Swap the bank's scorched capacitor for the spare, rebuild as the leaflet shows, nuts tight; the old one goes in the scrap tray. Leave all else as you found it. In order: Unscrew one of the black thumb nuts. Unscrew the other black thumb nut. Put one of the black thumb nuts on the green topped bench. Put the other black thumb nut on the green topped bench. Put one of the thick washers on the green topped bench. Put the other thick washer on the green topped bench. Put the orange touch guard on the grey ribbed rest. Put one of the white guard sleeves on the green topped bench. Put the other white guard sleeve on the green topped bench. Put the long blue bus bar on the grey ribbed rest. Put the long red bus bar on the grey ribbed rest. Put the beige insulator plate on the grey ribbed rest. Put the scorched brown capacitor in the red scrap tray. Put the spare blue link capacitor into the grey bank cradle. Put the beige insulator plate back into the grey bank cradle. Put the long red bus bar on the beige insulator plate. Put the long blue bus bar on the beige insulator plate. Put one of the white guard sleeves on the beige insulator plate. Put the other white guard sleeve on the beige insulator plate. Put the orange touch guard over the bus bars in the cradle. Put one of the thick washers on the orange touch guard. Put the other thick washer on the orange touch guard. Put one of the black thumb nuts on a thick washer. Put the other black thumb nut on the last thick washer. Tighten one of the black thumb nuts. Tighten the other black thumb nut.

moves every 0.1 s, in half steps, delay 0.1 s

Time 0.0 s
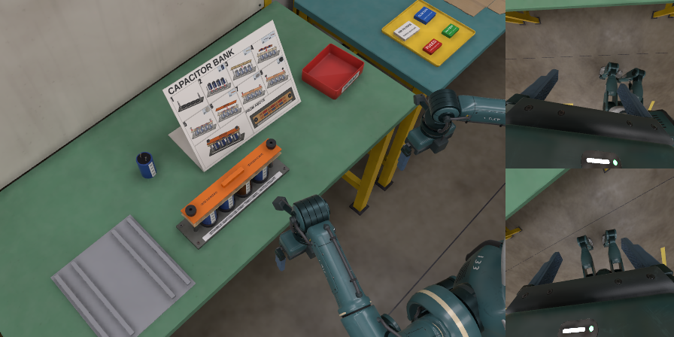C558 R599787431499600500588501547110e673747426 L520785363500600500588500548110e550748298

hold
L498500500500500502500
L490502501503502506500
L474506504506506513500e505500491
L458508504508510525500e508500487
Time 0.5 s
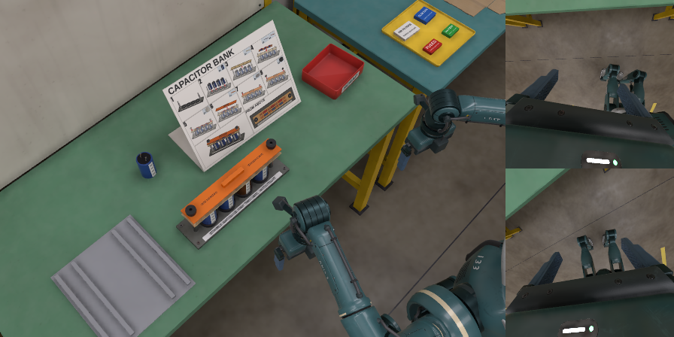C558 R599787431499600500588501547110e673747426 L517786364495600502589503546110e550749297

L444506506509514535500e511502480
L432504508512520543500e513504476
L423496510512526551500e516504471
L419484510509532559500e516506469
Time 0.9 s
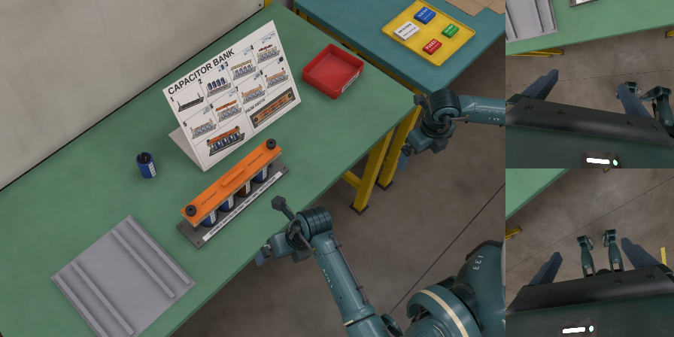C558 R599787431499600500588501547110e673747426 L503786365465593513590529534110e553749292

L421474514506540564500e517508465
L432466518502546568500e519510463
L447458522498550571500e521512463
L468454527494552570500e521514463
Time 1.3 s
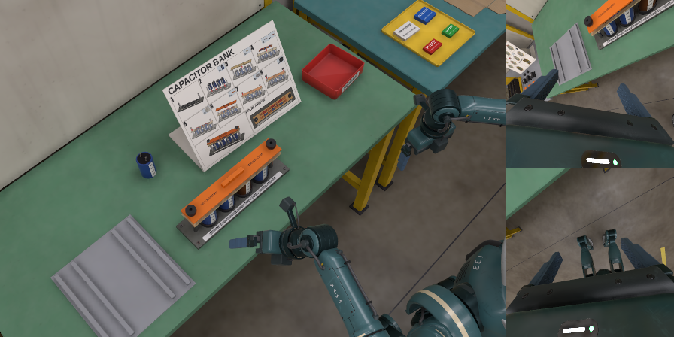C558 R599787431499600500588501547110e673747426 L487779369432566532571570507110e557751284

L486456530492554566500e519516465
L507460533489554562500e517516467
L523468533489550558500e516516469
L533478531489546550500e514516474
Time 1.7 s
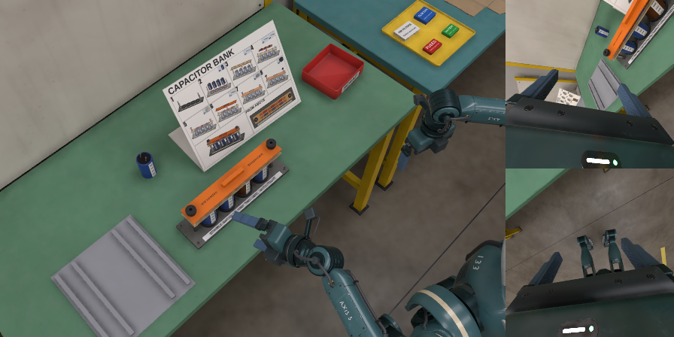C558 R599787431499600500588501547110e673747426 L488771376425535557528594479110e561755277

L536486527490540542500e511514478
L535490521491532534500e508512483
L531494516494522525500e506508489
L520500509496514515500e503506493
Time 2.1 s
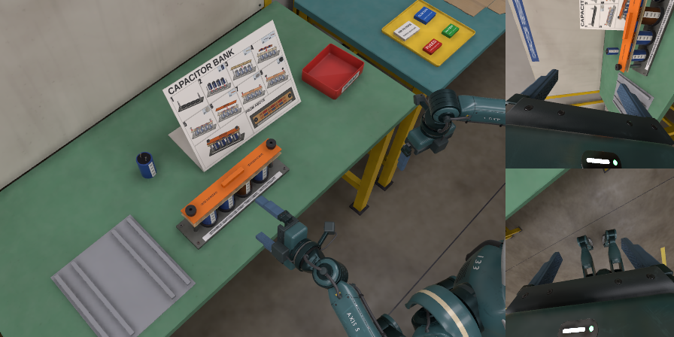C558 R599787431499600500588501547110e673747426 L495768381434520573495595469110e563757273

L507500505
hold
L500500500
hold
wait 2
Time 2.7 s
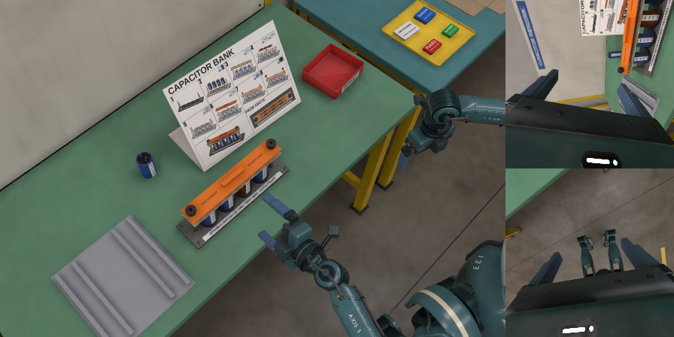C558 R599787431499600500588501547110e673747426 L496768381436519574493595469110e563757273

L498496498504500499500
L496490499510502497500
L493486497515502494500
L491482495519502493500
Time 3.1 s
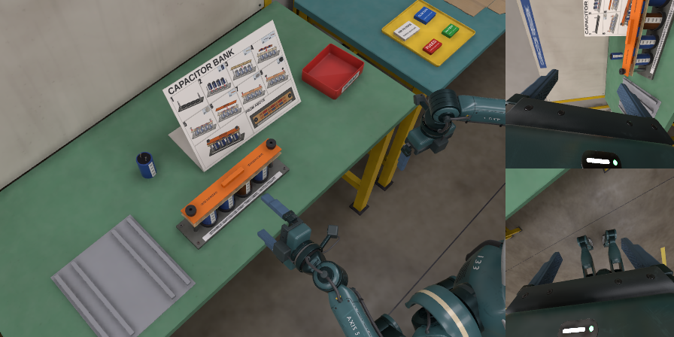C558 R599787431499600500588501547110e673747426 L495767381437516576495597475110e561760272

L487476496523504491500e484528488
L487472496528506488500e482530489
L487468494532508487500e476542487
L485466494536510486500e468554489
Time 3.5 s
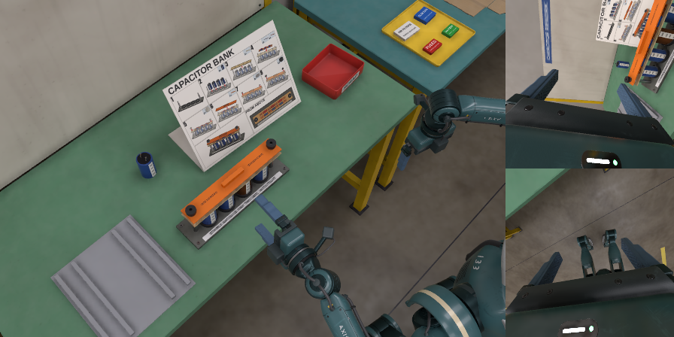C558 R599787431499600500588501547110e673747426 L492760380441504581502600496110e557768269

L485464496540512484500e464558491
L488460498544514481500e461562496
L490458500545518479500
L493456505545522479500
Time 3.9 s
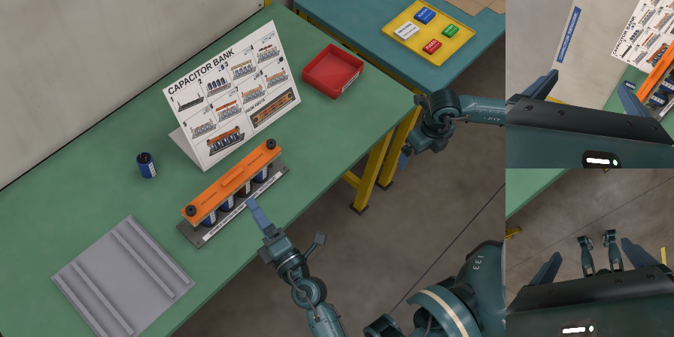C558 R599787431499600500588501547110e673747426 L490752379450484585517595528110e549781268

L496452511546526481500
L502450516546530481500
L509446521546536481500
L520440527544540481500
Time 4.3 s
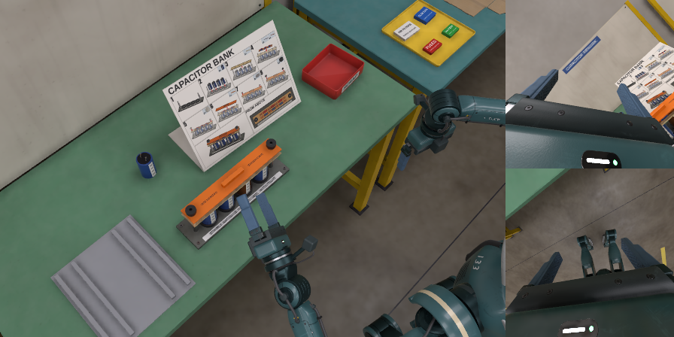C558 R599787431499600500588501547110e673747426 L490741383466460585540576552110e537795275

L532436536540542486500e443544567
L553434543535542503500e445540577
L583440552526532537500
L616458558518512578500e461510581
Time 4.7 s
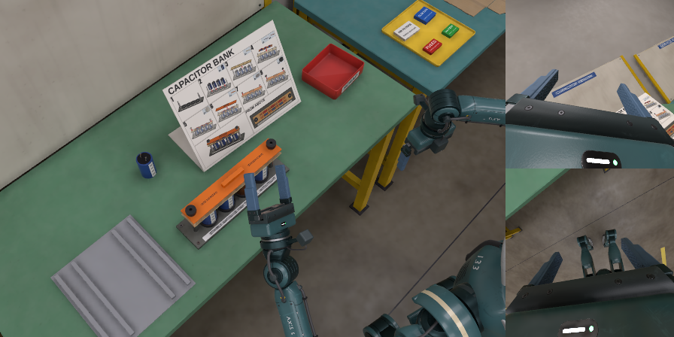C558 R599787431499600500588501547110e673747426 L502727392494438579552565555110e526802290

Re500498502 L634484555516494607500e473496565
L632512545519484614500e483490551
L629530539524482618500e490486540
L621548537527484613500e490484540
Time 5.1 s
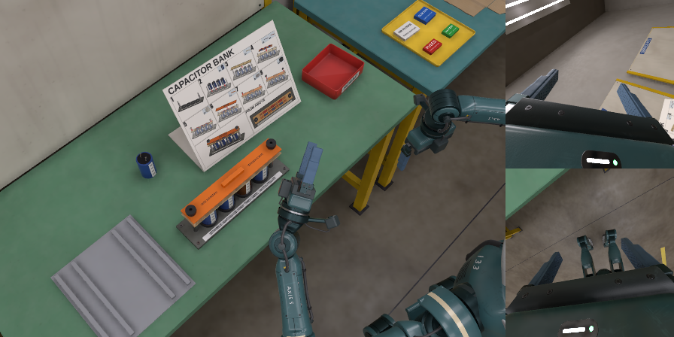C558 R599787431499600500588501547110e673748426 L530728403539443573484573566110e521801303

L616560529533488610500e493480535
L609574526535496610500e493478537
L598580520537502610500e495474537
L585590516538508608500e497474535
